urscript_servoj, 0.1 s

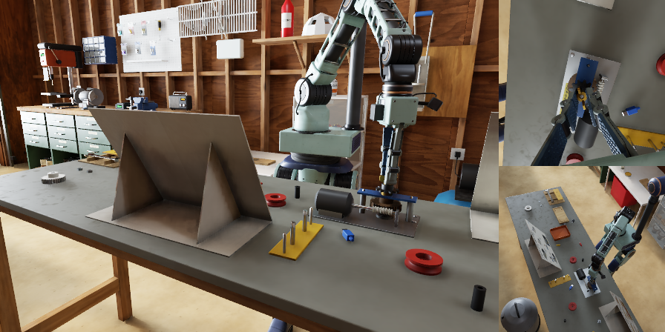R joints -52 36 -22 91 16 56 90, 465 315 112, 0 0 -100, 91 41 0, 18. Torso joints 365. Base. Camera 1313 360 322, -87 -43 -24, -44 90 0
servoj([-0.9042, 0.6352, -0.3922, 1.5872, 0.2756, 0.9757, 1.5758])
rq_move(222)
set_torso([0.365])
set_base([0.000, 0.000, 0.0000])

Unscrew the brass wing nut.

servoj([-0.8189, 0.6170, -0.2762, 1.5864, 0.2010, 0.9679, 1.1645])
rq_move(251)
